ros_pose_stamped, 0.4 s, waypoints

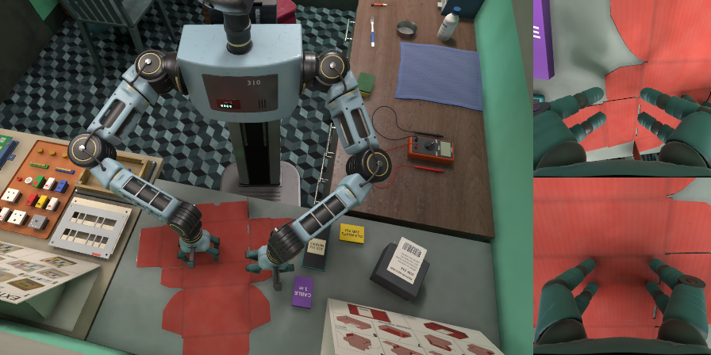R 474 -134 820, 14 1 -99, 9 -100 0, 70, tips 19 -43 131, 19 43 131, -19 43 131, -19 -44 131. L 512 66 844, 1 -25 -97, 9 -96 25, 41, tips 19 28 113, 19 -29 113, -19 -29 113, -19 28 113. Base. Camera 748 105 1834, -47 -4 -88, -3 100 -3
right_pose: {position: {x: 0.4743, y: -0.1345, z: 0.8199}, orientation: {x: -0.997, y: -0.044, z: -0.069, w: 0.004}}
right_gripper: {position: 0.0698}
right_thumb: {thumb_x: 0.0186, thumb_y: -0.0428, thumb_z: 0.1312}
right_index: {index_x: 0.0186, index_y: 0.0433, index_z: 0.1311}
right_middle: {middle_x: -0.0186, middle_y: 0.0434, middle_z: 0.1311}
right_ring: {ring_x: -0.0186, ring_y: -0.0438, ring_z: 0.1313}
left_pose: {position: {x: 0.5117, y: 0.0661, z: 0.8444}, orientation: {x: 0.991, y: 0.044, z: -0.001, w: 0.128}}
left_gripper: {position: 0.0410}
left_thumb: {thumb_x: 0.0186, thumb_y: 0.0283, thumb_z: 0.1129}
left_index: {index_x: 0.0186, index_y: -0.0289, index_z: 0.1130}
left_middle: {middle_x: -0.0186, middle_y: -0.0285, middle_z: 0.1127}
left_ring: {ring_x: -0.0186, ring_y: 0.0283, ring_z: 0.1129}
base: {forward: 0.0000, left: 0.0000, turn_left: 0.000}

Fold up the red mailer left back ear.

right_pose: {position: {x: 0.4751, y: -0.1320, z: 0.8083}, orientation: {x: -0.996, y: -0.040, z: -0.075, w: 0.004}}
right_gripper: {position: 0.0700}
right_thumb: {thumb_x: 0.0186, thumb_y: -0.0427, thumb_z: 0.1308}
right_index: {index_x: 0.0186, index_y: 0.0427, index_z: 0.1306}
right_middle: {middle_x: -0.0186, middle_y: 0.0264, middle_z: 0.1301}
right_ring: {ring_x: -0.0186, ring_y: -0.0468, ring_z: 0.1313}
left_pose: {position: {x: 0.5150, y: 0.0571, z: 0.7994}, orientation: {x: 0.991, y: 0.045, z: 0.005, w: 0.122}}
left_thumb: {thumb_x: 0.0186, thumb_y: 0.0287, thumb_z: 0.1127}
left_index: {index_x: 0.0186, index_y: -0.0293, index_z: 0.1128}
left_middle: {middle_x: -0.0186, middle_y: -0.0291, middle_z: 0.1128}
left_ring: {ring_x: -0.0186, ring_y: 0.0284, ring_z: 0.1129}
